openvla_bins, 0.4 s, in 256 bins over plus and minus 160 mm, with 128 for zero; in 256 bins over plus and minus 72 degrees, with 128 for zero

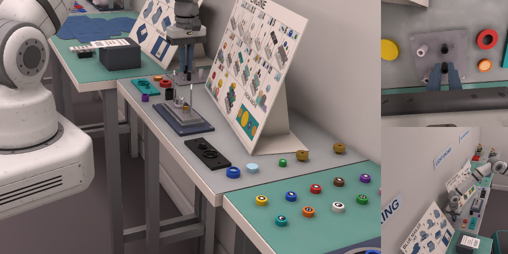R -14 -186 1434, -2 91 42, -92 15 -37, 12. Base. Camera 481, 2 -91 -42

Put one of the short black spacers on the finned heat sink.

125 114 79 128 128 128 21 128 128 128
